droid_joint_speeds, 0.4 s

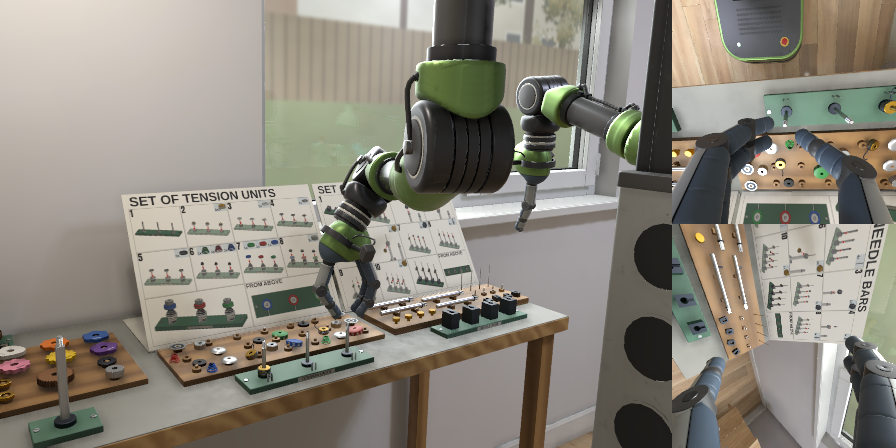R joints 5 -15 124 -5 -104 -5, 457 -266 256, 69 -8 -72, 72 4 69, 126, tips 0 -75 146, 12 74 147, -12 74 147. L joints -21 -8 94 -35 -94 -76, 390 160 96, 0 -6 -100, 13 99 -6, 23, tips 0 21 145, 12 -19 147, -12 -20 147. Torso joints 814. Base. Camera -420 669 423, 84 -50 -19, -51 -86 2

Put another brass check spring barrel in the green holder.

[0.00, 0.00, 0.00, 0.00, 0.00, 0.00, 0.00, 0.000, 0.000, 0.000, 0.000, 0.000, 0.000, 0.000, 0.000, 0.000, 0.09, 0.05, -0.02, 0.30, -0.34, 1.04, 0.81, 0.000, 0.000, 0.000, 0.000, 0.000, 0.000, 0.000, 0.000, 0.000, 0.000, 0.000, 0.000, 0.000]
